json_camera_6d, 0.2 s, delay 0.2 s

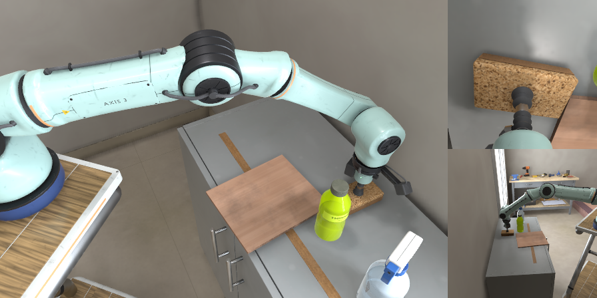R 325 105 885, 6 69 72, -65 57 -50, 0. Camera 755, -6 -69 -72
{"arm": {"position": [0.325, 0.105, 0.885], "rotation": [0.761, 0.435, -0.481, -0.646, 0.574, -0.503], "gripper": 0.000}}

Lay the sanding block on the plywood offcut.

{"arm": {"position": [0.323, 0.089, 0.869], "rotation": [0.761, 0.436, -0.480, -0.646, 0.573, -0.504], "gripper": 0.000}}
